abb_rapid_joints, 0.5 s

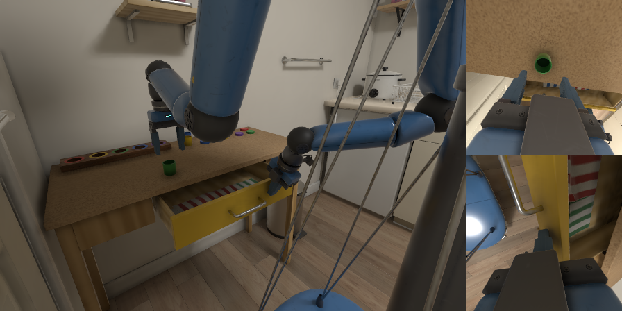R joints -44 -21 103 -19 -64 -41, 328 -70 699, 43 0 -91, 91 1 43, 0. L joints -3 18 92 0 -110 2, 536 195 854, 0 0 -100, 0 -100 0, 69. Torso joints 672. Base. Camera -128 412 1078, 77 -54 -36, -58 -81 -2
T_ROB_R: MoveAbsJ [-43.5,-21.2,102.6,-19.1,-64.0,-41.2], vmax, fine, tool0;
T_ROB_R: g_MoveTo 0.0;
T_ROB_L: MoveAbsJ [-2.6,17.9,92.3,0.0,-110.3,2.4], vmax, fine, tool0;
T_ROB_L: g_MoveTo 69.1;
Set_torso [672.0];
Set_base [0.0,0.0,0.0];

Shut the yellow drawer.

T_ROB_R: MoveAbsJ [-42.3,-20.2,101.4,-21.3,-61.7,-41.0], vmax, fine, tool0;
T_ROB_L: MoveAbsJ [-2.6,17.9,92.1,0.0,-110.2,2.4], vmax, fine, tool0;
Set_base [-0.2,0.0,0.0];
